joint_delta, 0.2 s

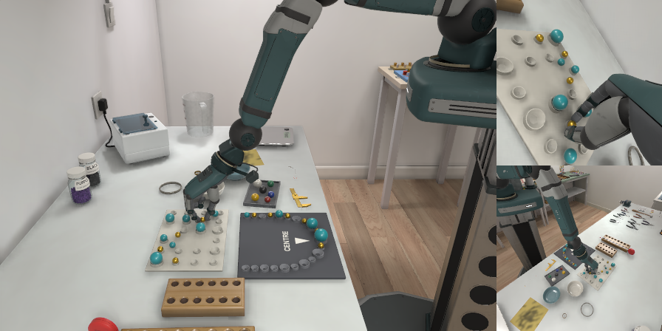R joints -30 71 89 -16 -10, 580 309 22, 6 -9 -99, 79 61 -1, 1, tips 15 35 124, 16 59 125, 6 44 71. Torso joints 769. Camera 172 1036 570, 33 -83 -44, -93 -36 -1

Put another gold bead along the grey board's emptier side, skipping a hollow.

R500500500500500499t501504499i500497499m500500498
